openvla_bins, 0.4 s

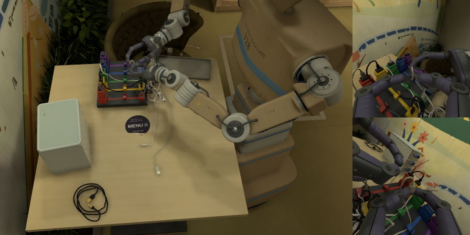R -185 -223 1354, -73 65 -21, -64 -76 -9, 4, tips 0 -9 145, 0 11 145. L -160 -214 1313, -69 -37 62, 68 -60 41, 22, tips 0 20 130, 0 -19 130. Base. Camera 1124, 1 -57 -82

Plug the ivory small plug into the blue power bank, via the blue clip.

129 128 127 128 128 128 0 128 128 128 128 128 128 125 126 131 128 127 126 13 128 121 125 128 138 123 128 128 128
